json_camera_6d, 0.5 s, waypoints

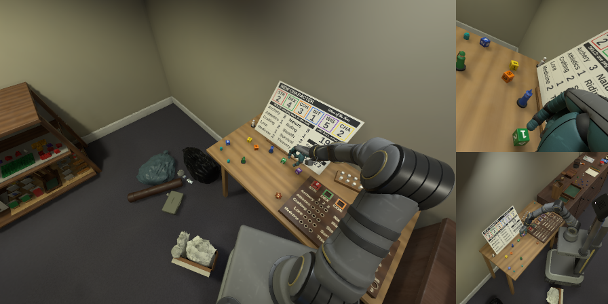R 290 39 777, -24 63 73, -26 -77 58, 20, tips 12 17 104, 12 62 105, 5 36 62. Base. Camera 1483, 0 -61 -80
{"arm": {"position": [0.290, 0.039, 0.777], "rotation": [-0.935, 0.050, -0.352, -0.260, -0.772, 0.580], "gripper": 0.020, "thumb": [0.012, 0.017, 0.104], "index": [0.012, 0.062, 0.105], "middle": [0.005, 0.036, 0.062]}, "base": [0.000, 0.000, 0.000]}

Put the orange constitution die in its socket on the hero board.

{"arm": {"position": [0.238, 0.005, 0.803], "rotation": [-0.700, 0.645, -0.305, -0.706, -0.565, 0.426], "gripper": 0.020, "thumb": [0.013, 0.017, 0.104], "index": [0.012, 0.062, 0.105], "middle": [0.005, 0.037, 0.061]}, "base": [0.000, 0.000, 0.000]}
